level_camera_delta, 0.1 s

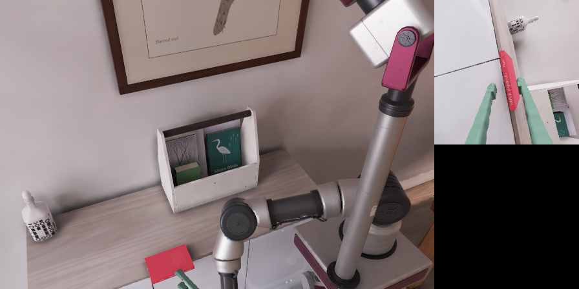R -126 1167 658, -65 21 73, -9 -97 20, 48. Camera 1178, 0 64 77, 100 0 0

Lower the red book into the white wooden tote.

R498502503502501501500
